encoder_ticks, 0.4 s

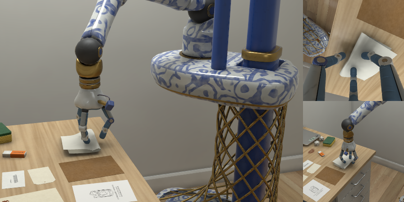R joints -59 67 34 70 -39 55 60, 182 565 790, -1 -1 -100, 78 63 -1, 45, tips 0 -31 147, 27 15 147, -27 15 147. Torso joints 538. Camera -562 1726 1362, 41 -86 -32, -90 -44 2
1377,2805,2439,2846,1610,2673,2734,45,0,-31,147,27,15,147,-27,15,147,538

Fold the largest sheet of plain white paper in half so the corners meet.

1371,2789,2428,2865,1593,2653,2744,50,0,-33,147,29,17,147,-29,17,147,538
